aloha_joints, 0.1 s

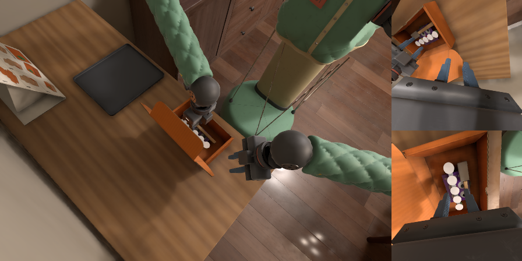R joints 100 34 -114 108 92 -70 -14, 730 -78 93, 1 0 -100, -100 6 -1, 34. L joints 85 46 -85 107 88 -69 18, 797 118 203, 17 -36 -92, 69 71 -15, 29. Torso joints 623. Base. Camera 1078 121 866, -38 -21 -90, -67 74 11
[1.492, 0.805, -1.486, 1.864, 1.543, -1.202, 0.308, 0.26, 1.746, 0.585, -1.992, 1.878, 1.599, -1.215, -0.247, 0.31, 0.623, 0.000, 0.000, 0.000]

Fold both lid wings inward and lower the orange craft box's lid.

[1.492, 0.777, -1.463, 1.781, 1.677, -1.257, 0.098, 0.29, 1.787, 0.667, -1.961, 1.907, 1.683, -1.255, -0.313, 0.31, 0.623, 0.000, 0.000, 0.000]
